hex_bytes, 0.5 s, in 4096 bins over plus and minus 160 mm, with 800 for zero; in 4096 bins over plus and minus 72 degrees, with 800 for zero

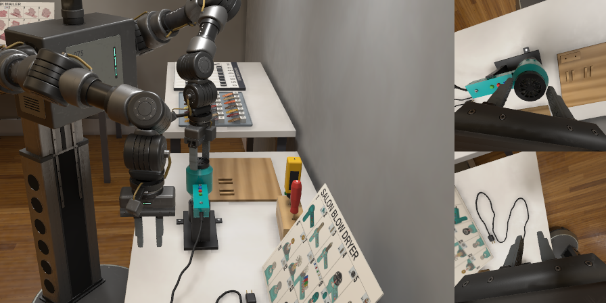R -150 648 922, 0 100 0, -100 0 -7, 29. L -64 684 1383, 0 100 0, 40 0 92, 68. Base. Camera 900, 1 43 90, 100 -2 0

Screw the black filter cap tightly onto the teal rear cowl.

800800800800800800BD3916A0C673800800800610800800800
